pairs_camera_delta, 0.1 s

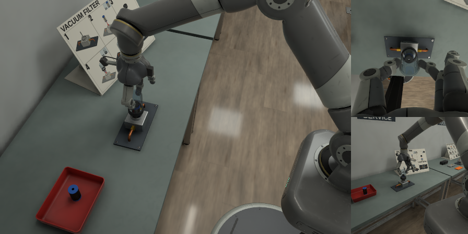R -137 -67 1051, -5 62 78, 27 -75 61, 43, tips 0 -34 175, 30 102 174, 0 32 178, -30 98 176. Camera 936, 5 -62 -78

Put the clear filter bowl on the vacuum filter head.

position x=-1 y=+4 z=+4 rotation rx=+0.1 ry=-0.1 rz=+0.3 grip=-15 thumb thumb_x=+0 thumb_y=+32 thumb_z=-12 index index_x=+0 index_y=+7 index_z=-4 middle middle_x=+0 middle_y=-48 middle_z=-24 ring ring_x=+0 ring_y=+0 ring_z=+0
